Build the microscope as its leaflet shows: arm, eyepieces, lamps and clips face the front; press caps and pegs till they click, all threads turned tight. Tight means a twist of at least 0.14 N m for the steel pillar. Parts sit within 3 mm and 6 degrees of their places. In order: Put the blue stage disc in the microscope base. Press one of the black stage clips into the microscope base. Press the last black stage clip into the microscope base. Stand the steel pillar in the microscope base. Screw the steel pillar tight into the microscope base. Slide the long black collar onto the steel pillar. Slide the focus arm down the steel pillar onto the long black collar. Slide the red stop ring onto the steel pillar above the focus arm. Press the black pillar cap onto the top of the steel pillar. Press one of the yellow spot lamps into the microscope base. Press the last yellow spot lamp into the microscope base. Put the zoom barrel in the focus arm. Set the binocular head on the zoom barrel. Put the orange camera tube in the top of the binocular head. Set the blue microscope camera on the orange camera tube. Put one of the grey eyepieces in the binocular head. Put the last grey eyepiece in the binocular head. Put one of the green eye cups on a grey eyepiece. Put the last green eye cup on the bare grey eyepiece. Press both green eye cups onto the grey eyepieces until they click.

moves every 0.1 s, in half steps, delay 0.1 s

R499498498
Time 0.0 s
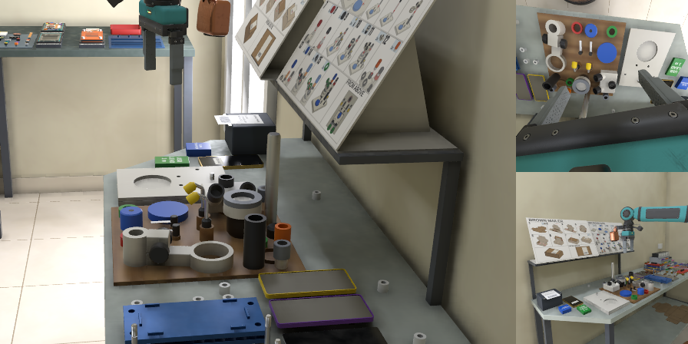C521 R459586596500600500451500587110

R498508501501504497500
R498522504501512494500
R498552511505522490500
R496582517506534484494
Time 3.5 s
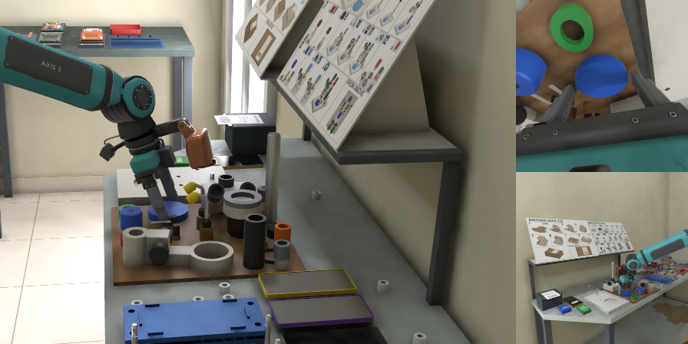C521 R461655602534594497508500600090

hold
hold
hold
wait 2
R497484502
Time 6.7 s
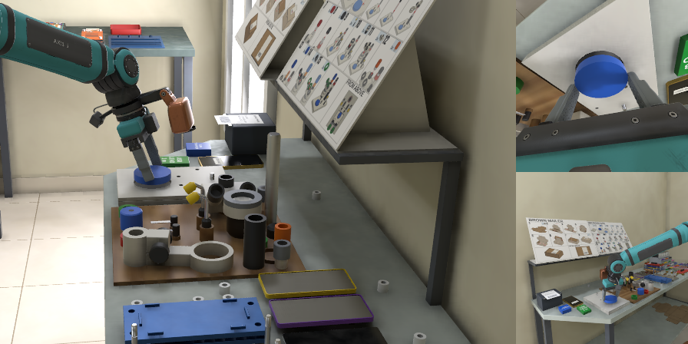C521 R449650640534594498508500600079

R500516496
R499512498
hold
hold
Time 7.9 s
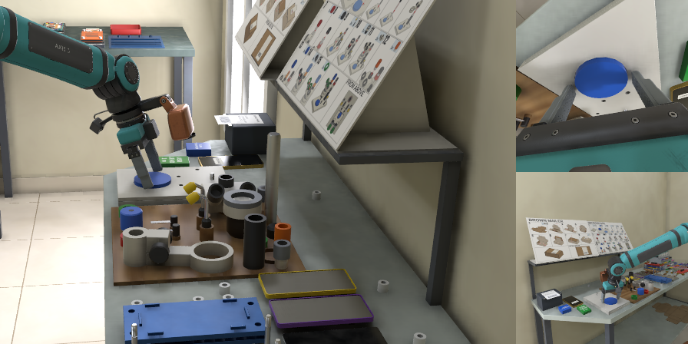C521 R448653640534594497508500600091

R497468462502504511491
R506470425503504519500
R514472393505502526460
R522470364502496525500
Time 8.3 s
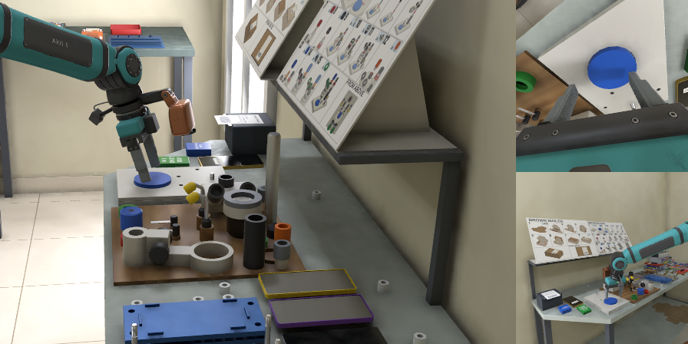C521 R448648633528596498510499599071

R528472351500488522466
R537474347497478514500
R546480347497472507500
R549484354499470498500
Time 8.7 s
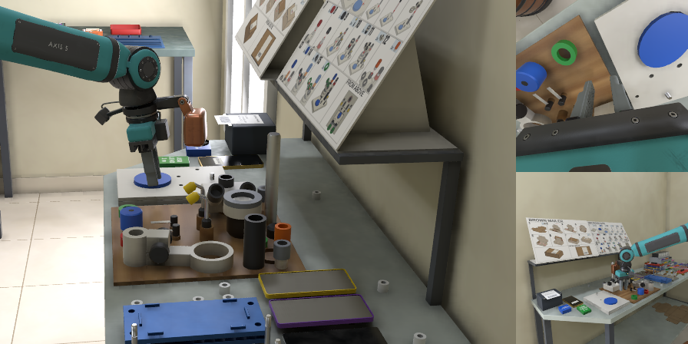C521 R453644610516599500503500600027

R549488369501470494500
R542494395500474493500
R533500422500478493500
R522512453
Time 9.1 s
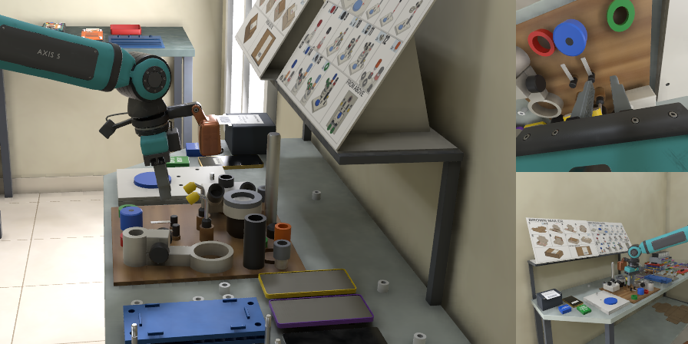C521 R461643590518598503486499599027

R514520477500492496500
R506516491
hold
R499502498
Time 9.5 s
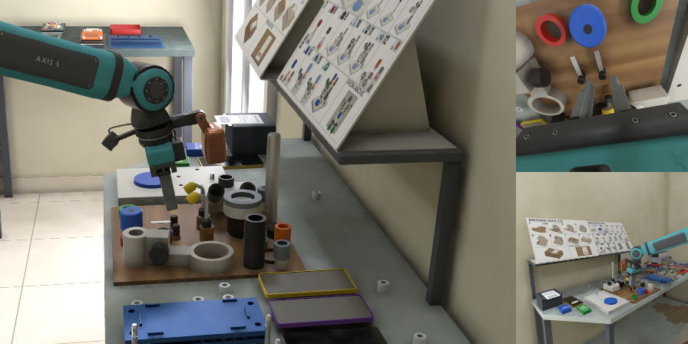C521 R464645586520598504482500598027

hold
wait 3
R498498501
hold
hold
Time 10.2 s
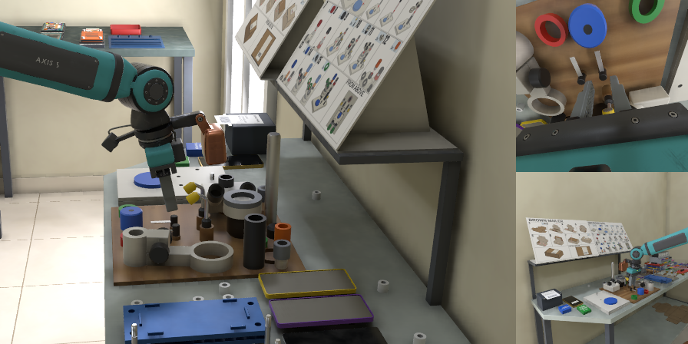C521 R464646586520598504482500598027

hold
R501518502500502500500
R504536502500504500500
R508550502
R508546502
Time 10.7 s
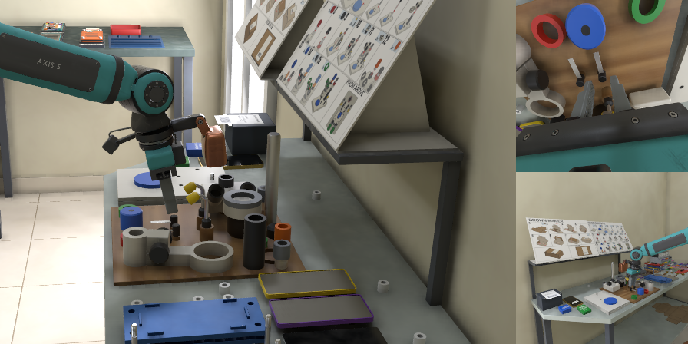C521 R464648586520598504483500598027

R506532501
hold
hold
R499498498502500499480
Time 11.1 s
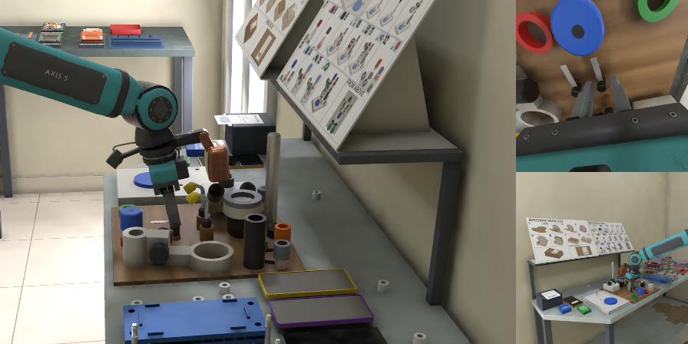C521 R465655587520598503483500599027

hold
hold
hold
hold
hold
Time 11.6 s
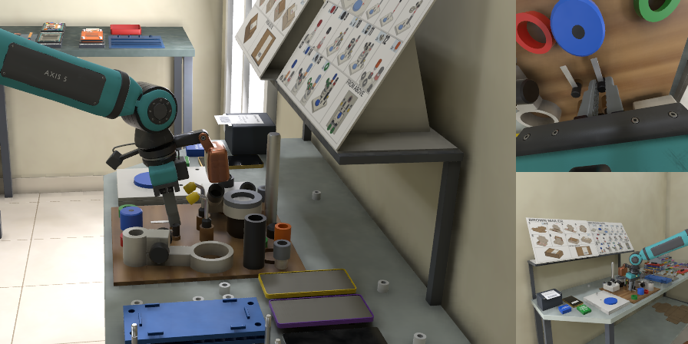C521 R465655587520598504483499599013

R499480498
R498462504
R495458518501498497500
R489464543502496496500
R486472582504492495500
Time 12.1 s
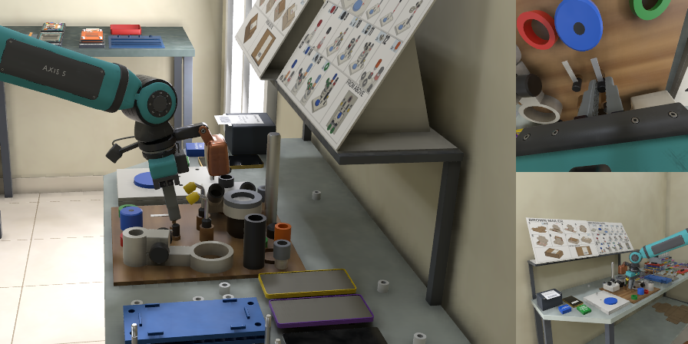C521 R465651587521598504483499599013

R486474618506490494500
R488480643503484493500
R492484657497482492500
R495490665
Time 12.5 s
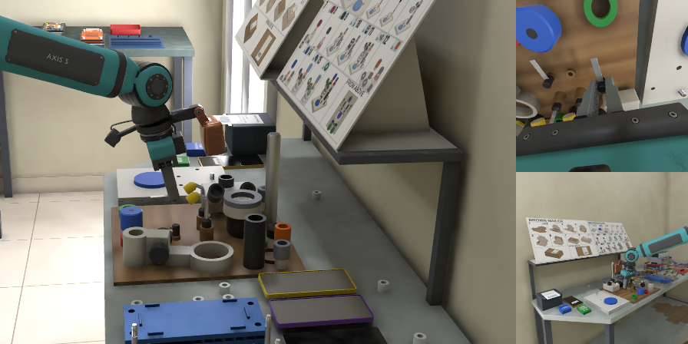C521 R463646603523597507478499598013

R495494670496496498500
R494494664499506503500
R493496652500512507500
R494496628501514509500
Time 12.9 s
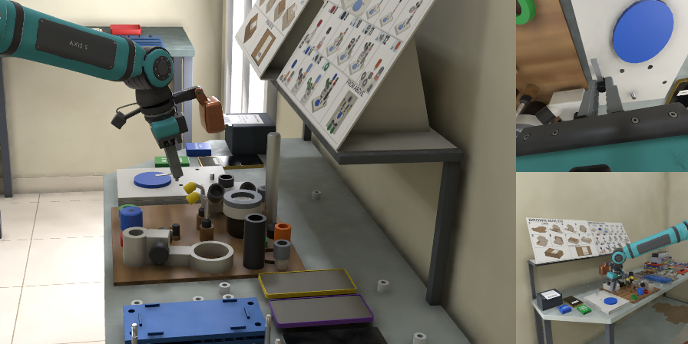C521 R463645630525597505474502597013

R495500599501514509500
R497508562
R496516531
R499518510
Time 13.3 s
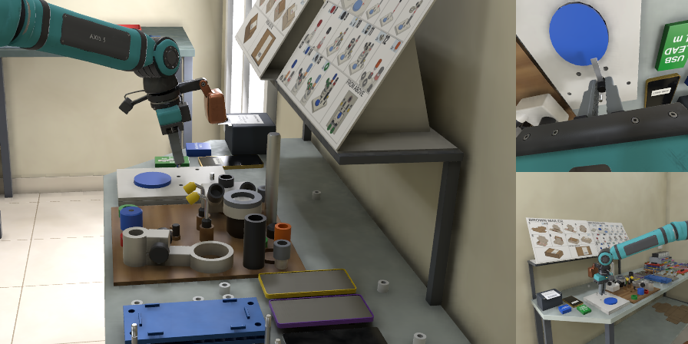C521 R462646648521598503481501598013

R498512501
R500506500
R499502498
hold
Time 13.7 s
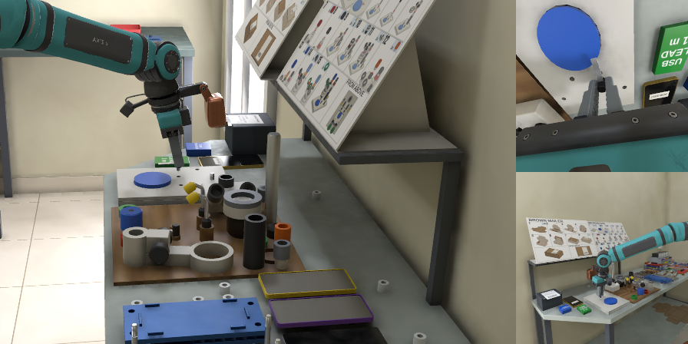C521 R462648650520598504482500598013

hold
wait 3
R501496494
hold
hold
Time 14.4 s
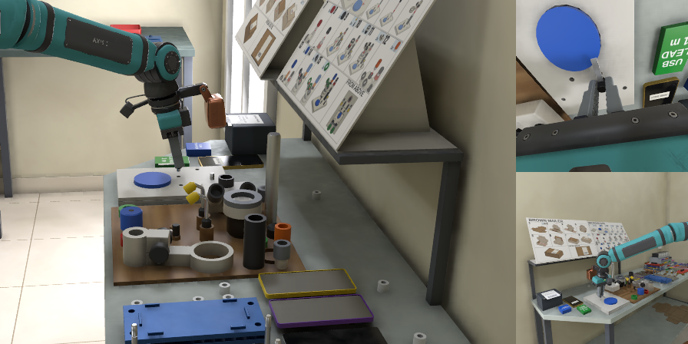C521 R462649650520598504482500598013

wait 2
R500504496501502502500
R500512496
R500518496
R499520498
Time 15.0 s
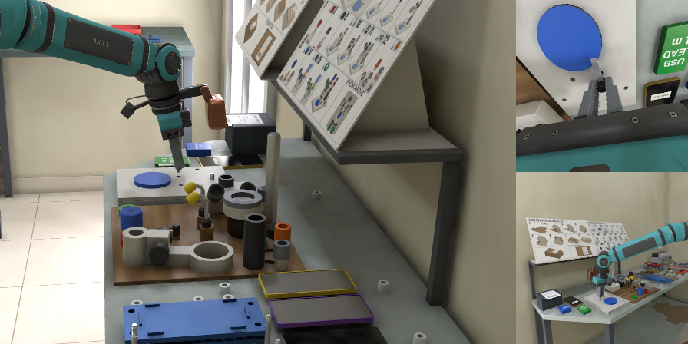C521 R462650650520598504482500598013

R499520498
R499522498
R502524499
R502524499
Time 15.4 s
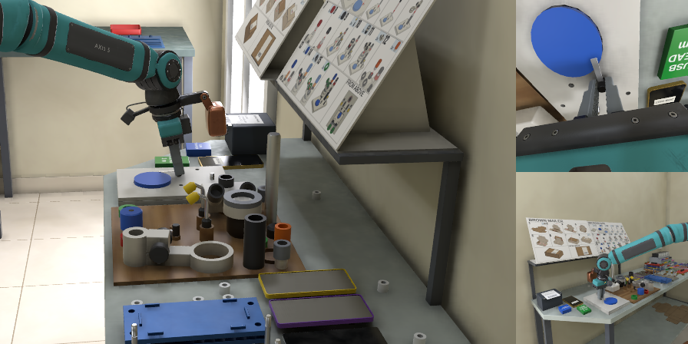C521 R462653650520598504483500598013

R503522498
hold
hold
R501508497
R498494497
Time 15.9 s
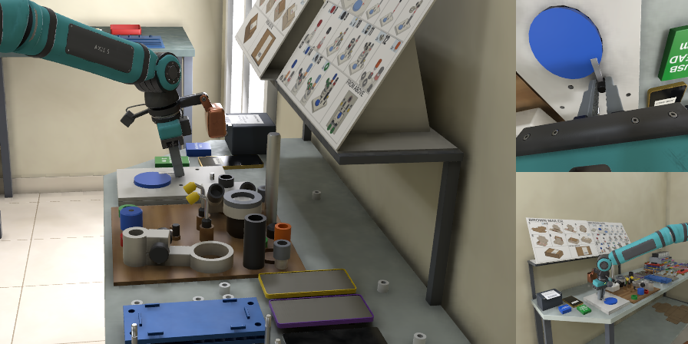C521 R462654650520598504483499598013

R498492497
hold
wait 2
R498492497500500500513
hold
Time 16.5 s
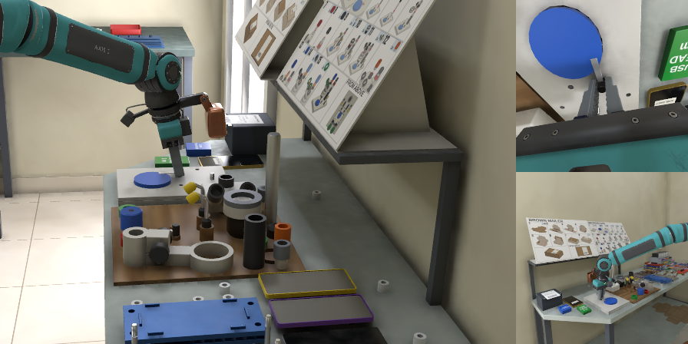C521 R462654650520598504483500598013

hold
hold
R499488498
R493470497
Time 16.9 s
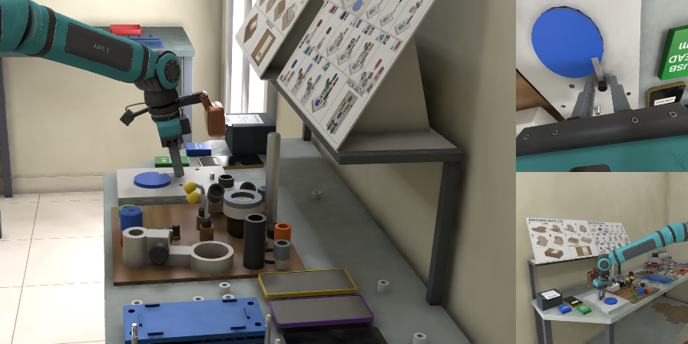C521 R462653649520598504483500598026

R491458494
R490458488500502500500
R489466469500504500500
R488474441500506500500
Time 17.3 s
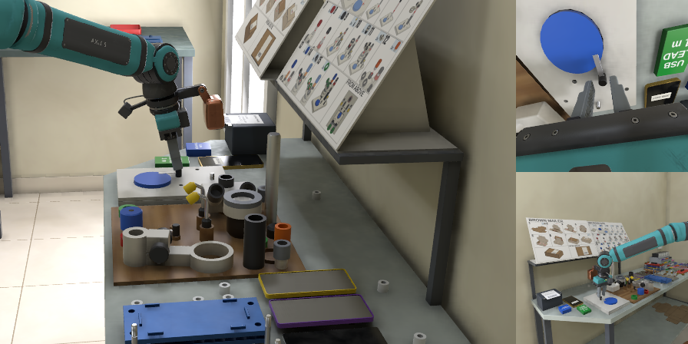C521 R460648649520598504483500599026

R487478406498508501500
R486478376498510501500
R488482356
R493482345498506501500
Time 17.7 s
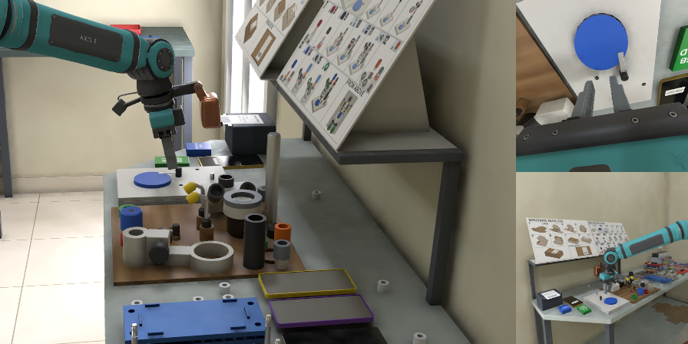C521 R459645637520598503487500599026

R498486342499504503500
R503490341498502504500
R510494341498500504500
R516496344498496501500
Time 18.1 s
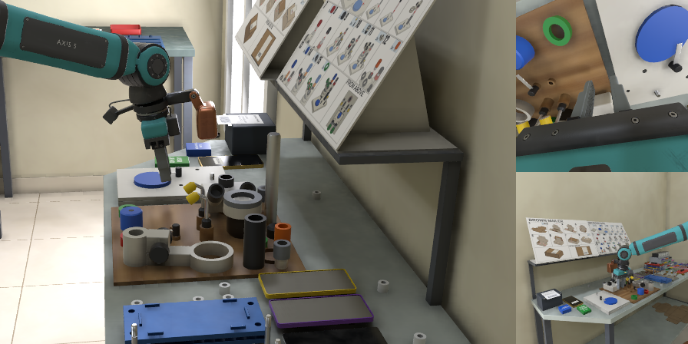C521 R458643612519598502490500599026

R523496352499494498500
R525498365501490497500
R525498387502490496500
R521502415502492496500
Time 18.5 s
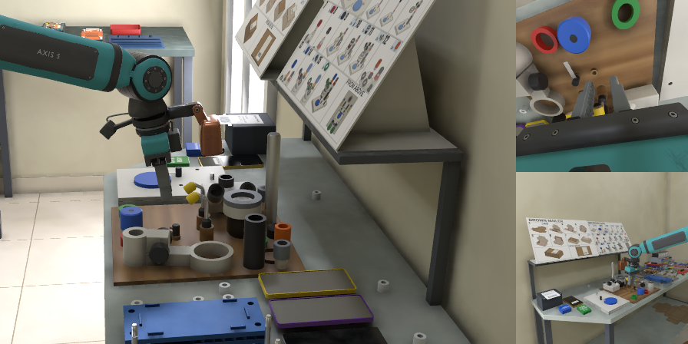C521 R462642588518598503487500599026

R516508444500494496500
R512518471
R506520487499498498500
hold
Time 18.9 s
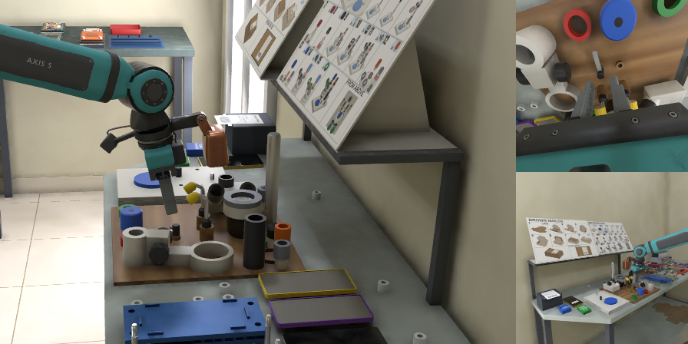C521 R465644576520598504483499598026

hold
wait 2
R500498500
hold
R501498502
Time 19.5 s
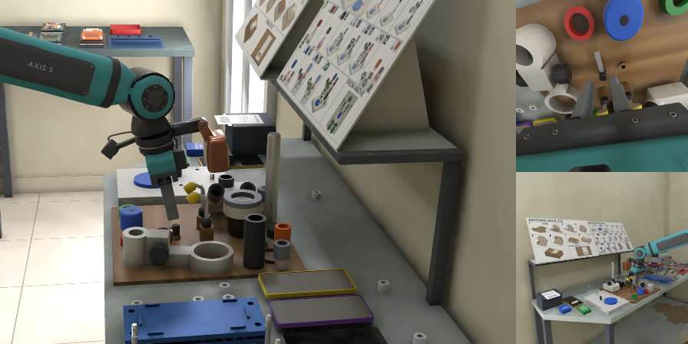C521 R465646576520598504482499598026

hold
R498498501
hold
hold
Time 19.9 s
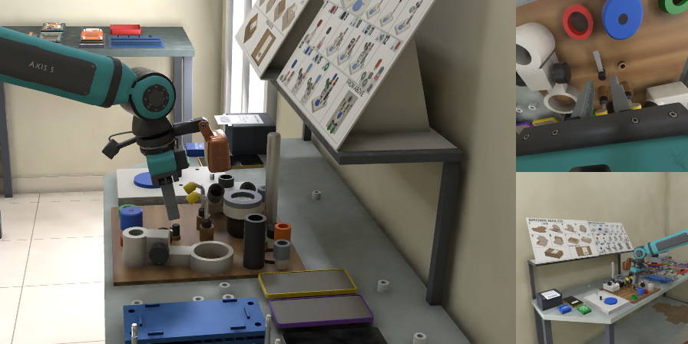C521 R465646576520598504482499598026

R503518501
R507536503499500498500
R509550503
R508548502
R504532500
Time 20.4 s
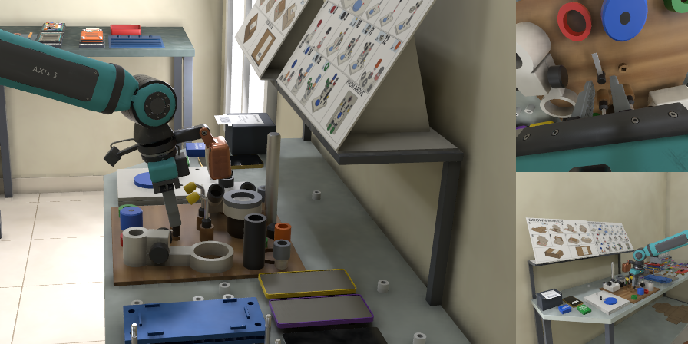C521 R466650577520598504482500598026

hold
hold
R498500501500500500481
R498498501
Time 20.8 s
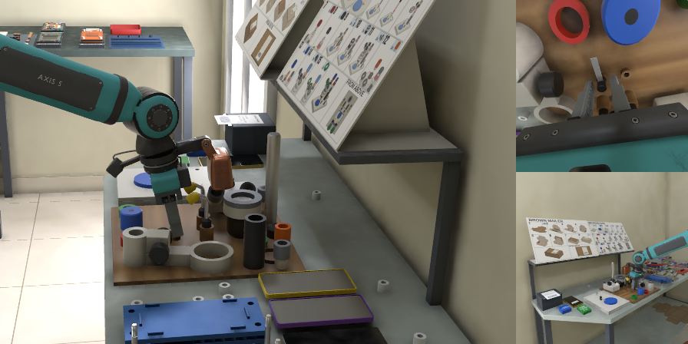C521 R467655577521598504482500598026

hold
hold
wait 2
R499480498
R498462501
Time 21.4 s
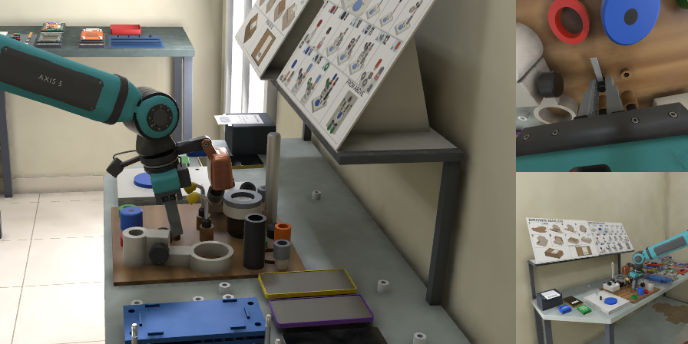C521 R467655577520598503482500598013

R493450514501502497500
R487450535497504495500
R479450571493508493500
R474452604490510495500
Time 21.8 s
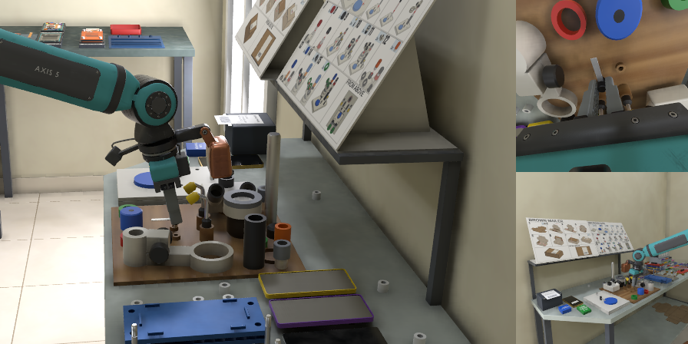C521 R466648579522598503483501599013

R472464634493504500500
R473478650496498505500
R481492659502490506500
R492500665506488506500
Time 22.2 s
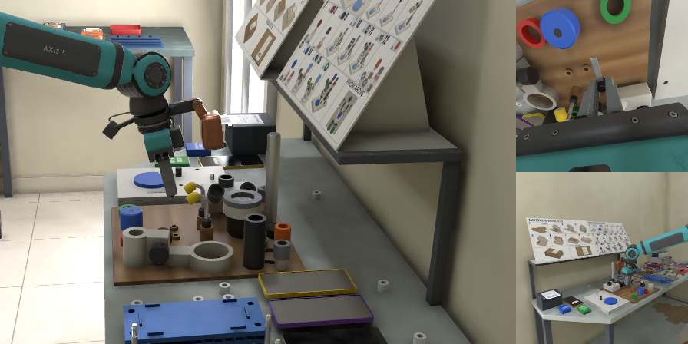C521 R462642598523597497486506599013

R502506663508490505500
R510510653508494502500
R516514628507500500500
R513518598507502500500
